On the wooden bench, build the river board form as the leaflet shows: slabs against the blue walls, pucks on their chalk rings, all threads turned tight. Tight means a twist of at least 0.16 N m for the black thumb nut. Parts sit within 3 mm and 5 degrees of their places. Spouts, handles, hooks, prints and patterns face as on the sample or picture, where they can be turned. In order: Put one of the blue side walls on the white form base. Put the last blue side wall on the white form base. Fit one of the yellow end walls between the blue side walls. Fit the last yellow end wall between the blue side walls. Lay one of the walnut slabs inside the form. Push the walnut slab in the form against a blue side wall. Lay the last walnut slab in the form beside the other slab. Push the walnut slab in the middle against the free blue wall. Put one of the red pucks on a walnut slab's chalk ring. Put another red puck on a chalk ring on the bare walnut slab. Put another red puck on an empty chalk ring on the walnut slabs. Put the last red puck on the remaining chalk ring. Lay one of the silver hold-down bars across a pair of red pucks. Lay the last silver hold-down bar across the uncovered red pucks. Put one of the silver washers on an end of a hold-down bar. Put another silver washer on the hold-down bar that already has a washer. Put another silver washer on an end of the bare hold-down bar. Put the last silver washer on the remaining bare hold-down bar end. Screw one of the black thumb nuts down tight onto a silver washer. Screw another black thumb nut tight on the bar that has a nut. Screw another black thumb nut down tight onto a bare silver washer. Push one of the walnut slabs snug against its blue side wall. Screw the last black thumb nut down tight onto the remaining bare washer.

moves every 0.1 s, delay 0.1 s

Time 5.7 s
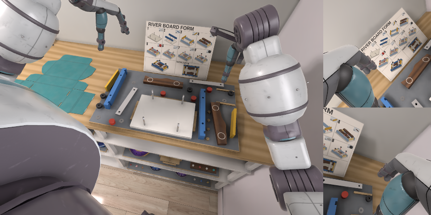C554 R574605378500600500554500584119t521486652i530630654m506630655e597616271 L455584401500600500446501416119t521513652i530370654m506370654e369592316

hold
B500501500
B499503501
B497507501
B495511502
B494515503
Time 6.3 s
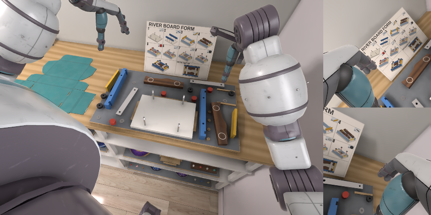C554 R574605378500600500554500584119t521486652i530630654m506630655e596616271 L455584401500600501446500416119t521513652i530370654m506370654e368592316

B492518504
B491521505
B490524505
B489527505
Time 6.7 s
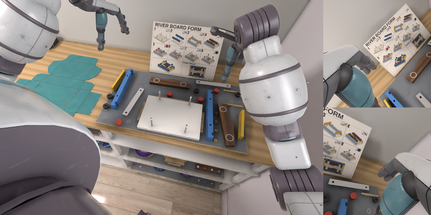C554 R574605378500600500554500584119t521486652i530630654m506630655e597616271 L455584401500600501446501416119t521513652i530370654m506370654e368592316

B487530506
B486532507
B486534507
B485536507
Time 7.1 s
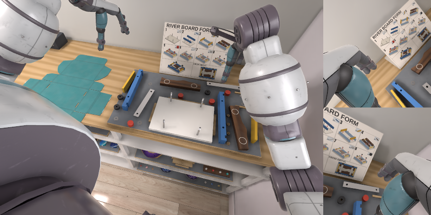C554 R574605378500600500554500584119t521486652i530630654m506630655e597616271 L455584401500600500446500416119t521513652i530370654m506370654e368592316

B484538508
B483540509
B483541509
B482542508
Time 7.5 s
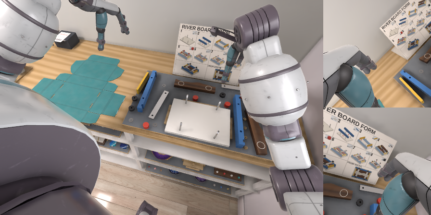C554 R574605378500600500554500584119t521486652i530630654m506630655e597616271 L455584401500600501446501416119t521513652i530370654m506370654e368592316

B482542508
B482542509
B482542509
B482541509
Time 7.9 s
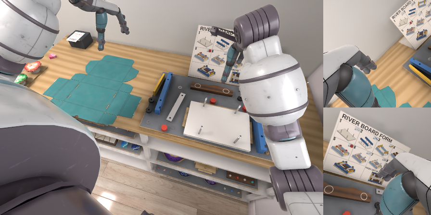C554 R574605378500600500554500584119t521486652i530630654m506630655e597616271 L455584401500600501446501416119t521513652i530370654m506370654e369592316

B483541508
B484539508
B484538508
B485536508
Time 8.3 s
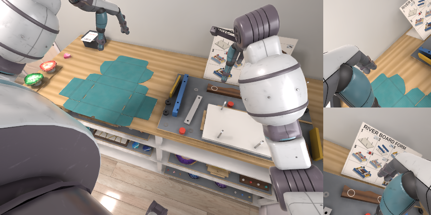C554 R574605378500600500554500584119t521486652i530630654m506630655e597616271 L455584401500600501446501416119t521513652i530370654m506370654e369592316

B485535507
B486532506
B487529506
B489526506
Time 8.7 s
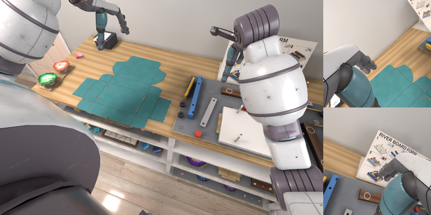C554 R574605378500600500554500584119t521486652i530630654m506630655e597616271 L455584401500600500446501416119t521513652i530370654m506370654e369592316

B491524505
B492521504
B493517503
B494514503
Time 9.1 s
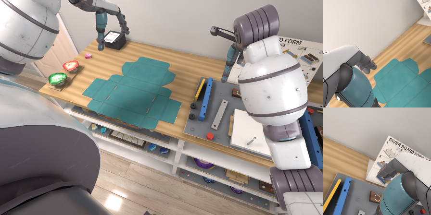C554 R574605378500600500554500584119t521486652i530630654m506630655e597616271 L455584401500600501446501416119t521513652i530370654m506370654e369592316

B495510502
B497507502
hold
hold
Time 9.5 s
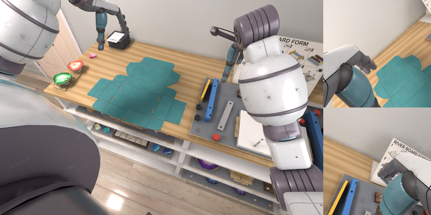C554 R574605378500600500554500584119t521486652i530630654m506630655e597616271 L455584401500600501446501416119t521513652i530370654m506370654e369592316

hold
hold
hold
hold
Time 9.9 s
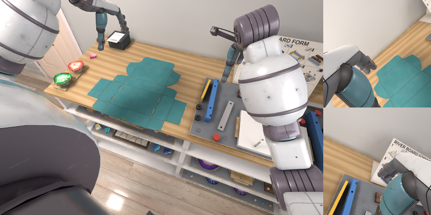C554 R574605378500600500554500584119t521486652i530630654m506630655e597616271 L455584401500600500446501416119t521513652i530370654m506370654e368592316

hold
hold
hold
hold
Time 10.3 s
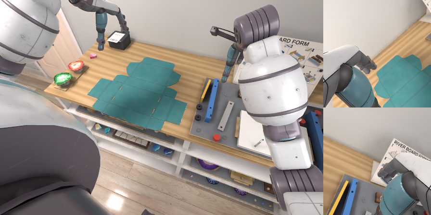C554 R574605378500600500554500584119t521486652i530630654m506630655e597616271 L455584401500600501446501416119t521513652i530370654m506370654e369592316

Re514491499
Re528481498
Re537474498
Re536472498
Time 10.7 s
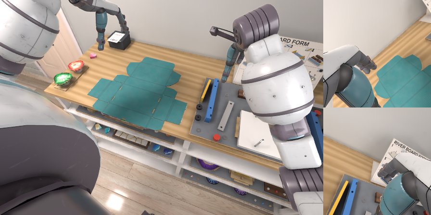C554 R574605378501600500554500584119t521486652i530630654m506630655e602613270 L455584401500600501446501416119t521513652i530370654m506370654e369592316

Re535470498
Re533467498
Re531465498
Re529465499
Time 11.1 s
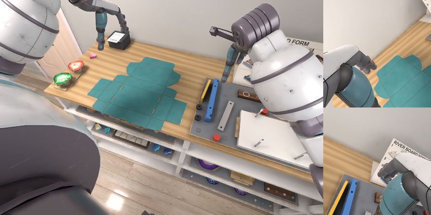C554 R574605378501600500554500584119t521486652i530630654m506630655e616601270 L455584401500600501446501416119t521513652i530370654m506370654e369592316

Re527463499
Re521470499
hold
hold
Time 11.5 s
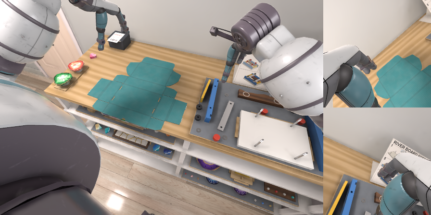C554 R574605378501600500554500584119t521486652i530630654m506630655e627587270 L455584401500600501446501416119t521513652i530370654m506370654e369592316

hold
hold
hold
R507500496500497500500 L506500499500502500500t500499500i500501500m500501500
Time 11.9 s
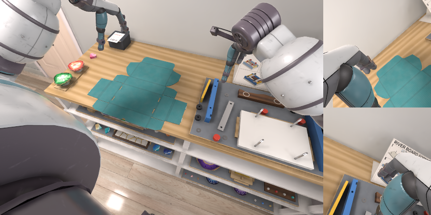C554 R574605378500600500554500584119t521486652i530630654m506630655e627586270 L455584401500600501446501416119t521513652i530370654m506370654e369592316

R515500492500493500500 L512500497500504500500t500496501i500504501m500505500
R527500486500488500500 L522500495500507500500t500492501i500507501m500508500
R535500482500484500500e531495461 L530501492500510500500t500490501i500510501m500510500
R542500478500481501500e534493454 L537502491500512500500t500489500i500510500m500511500
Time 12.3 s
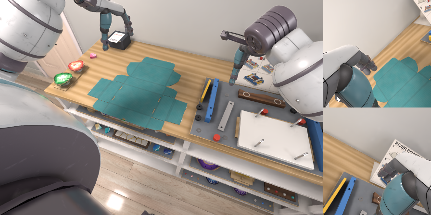C554 R582605374501600499544500590119t521486652i530630654m506630655e632586264 L461584400500600500440501420111t522507653i530377655m506376654e369590318

R544501477500480501500e532493451 L541504491500513500500t500490500i500510500m500511500
R544504477500480501500e528494450 L542507491500514500500t500490500i500510500m500511500
R543505477500480501500 L541509491500515499500t500490500i500510500m500511500
R543507477500480501500 L541511491500514499500t500489500i500510500m500511500
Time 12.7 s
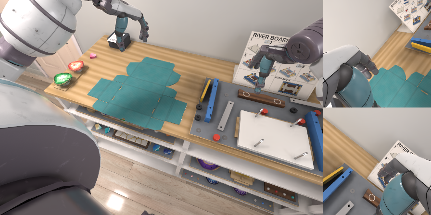C554 R598606366501600500517500598119t521486652i530630654m506630655e645583245 L477586397499600501426500432084t522494653i530390655m506390654e371585325

R544509477500480501500 L541513491499514499500t500489500i500510500m500511500
R544512477500480500500 L542514491500514499500t500490500i500511500m500511500e526514517
R544513478500480500500 L541515491500514499500t500490500i500511500m500511500e529519516
R544514478500480501500 L540517491500513499500t500491500i500511500m500511500
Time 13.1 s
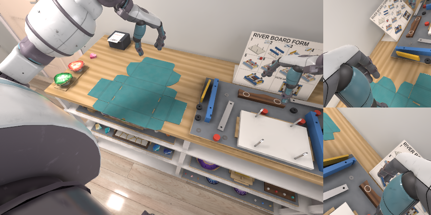C554 R616610357501600500489500599119t521486652i530630654m506630655e652581228 L494591393500600501414500448057t522481653i530404655m506404655e379587332

R544516478500480501500 L538518491500513500500t500491500m500510500
R543518477500480501500 L538518491500513500500t500491500i500506500m500505500
R543519477500480500500 L538519491500513499500t500499500m500501500
R543521478499480500500 L538522492499512499500t501488497i500512497m500505498
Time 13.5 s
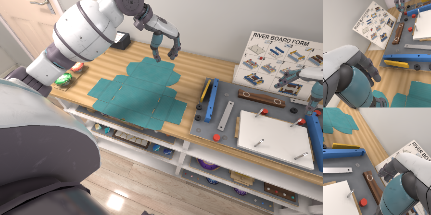C554 R633616347500600500462500592119t521486652i530630654m506630655e656579215 L509598389500600501406500465036t522471653i530414655m506415655e391594338

R541522479499481500500 L537522492500512500500t500499500i500502500m500502500
R537523481500483500500e500500494 L536523493500512500500t500499500i500502500m500501500
R531524483500485500500 L535524492500512499500t500490498i500505499m500503499
R523522488500489500500 L534525492500512499500t500500501i500498500m500499500
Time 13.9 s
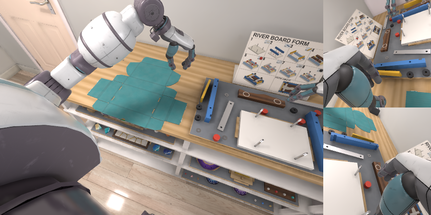C554 R649625339500600500439500580119t521486652i530630654m506630655e656580211 L524608387500600500402500481030t522468653i530419654m506417654e404601342

R515518492499493500500 L534526492500512500500
R507510496 L534525493500511500500
L534525493500511499500
R500500500 L534527492500511499500t500501500
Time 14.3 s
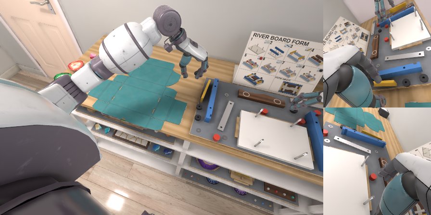C554 R654631336500600500433500574119t521486652i530630654m506630655e655582211 L538618384500600500400500498030t522467654i530417654m506416654e416607344

L534526492500512500500
L534526492500512500500
L534526492500511500500
L533527492501511499500
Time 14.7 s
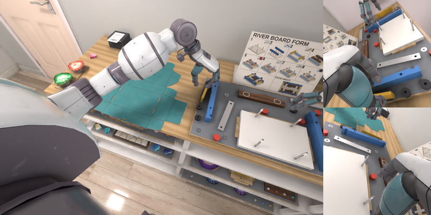C554 R655631336500600500433500574119t521486652i530630654m506630655e656581211 L552629381500600500401500514031t522468654i530417654m506416654e429611345

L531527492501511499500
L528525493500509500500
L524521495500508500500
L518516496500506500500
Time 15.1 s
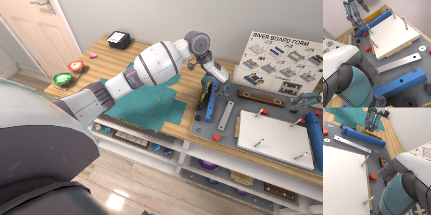C554 R655631336500600500433500574119t521486652i530630654m506630655e656581211 L564639378500600500404500528031t522468654i530417654m506416654e441615344

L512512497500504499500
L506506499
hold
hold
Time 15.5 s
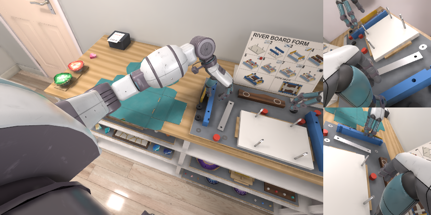C554 R655631336500600500433500574119t521486652i530630654m506630655e655581211 L569643377501600500406501533031t522468654i530417654m506416654e446616344

hold
hold
L495499494t500504499i500497500m500497500
L490498489t500507499i500493500m500493500e490505495
L487499486t500507500
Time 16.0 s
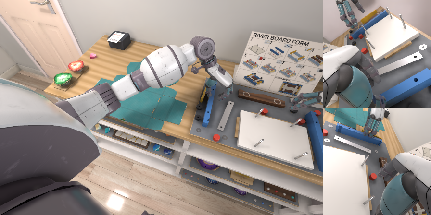C554 R655631336500600500433500574119t521486652i530630654m506630655e655581211 L568643377501600500405501533032t522468653i530416654m506415654e445616344

L489500487
L493502492
L497505497500501501500
L500505500
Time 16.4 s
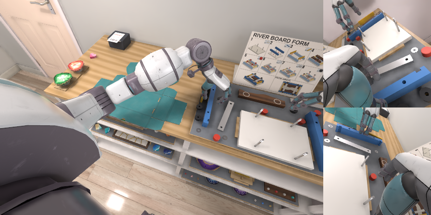C554 R655630336500600500433500574119t521486652i530630654m506630655e656581211 L564643372501600500405501533045t521475653i530410654m506409654e441618342

L501502501
R500500500
hold
hold
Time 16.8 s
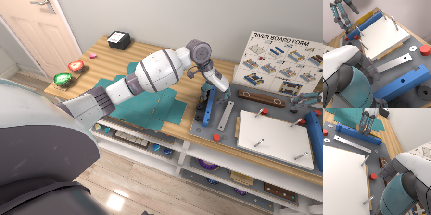C554 R654631336500600500433500574119t521486652i530630654m506630655e655581211 L564644371500600500406500533046t521475653i530410654m506409654e441618341

L500508500500499500500t500495500i500503500m500503500
L500516500t500493500i500504500m500504500
L500520499i500504500m500504500
L500516500t500495500i500504500m500504500
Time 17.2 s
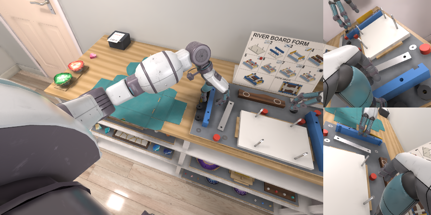C554 R655631336500600500433500574119t521486652i530630654m506630655e656581211 L564647371500600500405500533039t521471653i530412654m506412654e441619340

L500510500t500496500i500504500m500504500
Lt500496500i500504500m500504500
Lt500496500i500504500m500504500
Lt500496500i500504500m500504500
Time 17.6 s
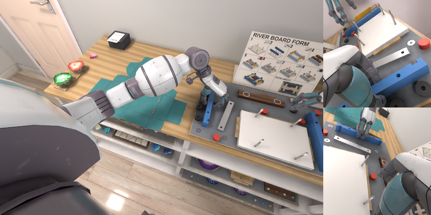C554 R654631336500600500433500574119t521486652i530630654m506630655e656581211 L564652371500600500405500533029t522466653i530417654m506416654e440620339

Lt500496500i500504500m500504500
Lt500496500i500504500m500504500
Lt500501500i500504500m500504500
Lt500495498i500503499m500501499
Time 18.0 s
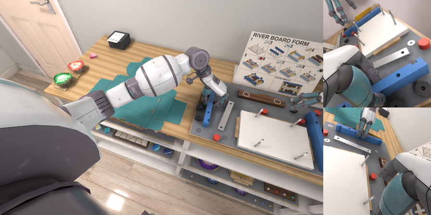C554 R654631336500600500433500574119t521486652i530630654m506630655e656581211 L564652372500600500405500533021t522463654i530422655m506421655e440620339

Lt501484495i500509497m500503498
Lt503473491i500514495m500506497
Lt503471490i500517494m500508497
hold
Lm500509497
hold
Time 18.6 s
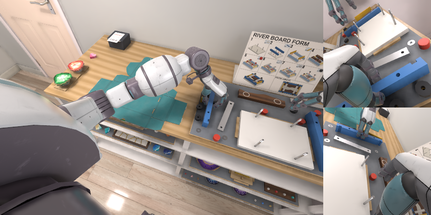C554 R654631336500600500433500574119t521486652i530630654m506630655e656581211 L564652371500600500405500533017t522460653i530423654m506422654e440620339

L500498499
L500493499
L500486500
L500474500
L502466498500499499500
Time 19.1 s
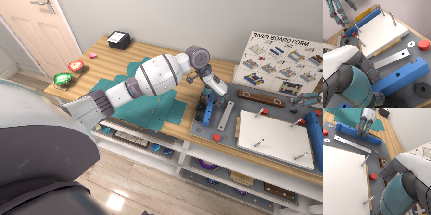C554 R654631336500600500433500574119t521486652i530630654m506630655e656581211 L564649371500600500405500533017t522460653i530423654m505422654e440620340

L507462493500495499500
L513465487500490500500
L519470479500485500500
L524475474500482500500
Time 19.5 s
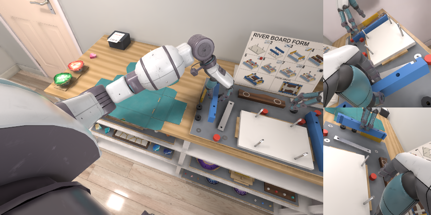C554 R655631336500600500433500574119t521486652i530630654m506630655e656581211 L566636369501600500403501526017t522460653i530423654m505422654e442617342

L527481471500480500500
L528485471500480500500
L527492471500480500500
L527497471501480500500
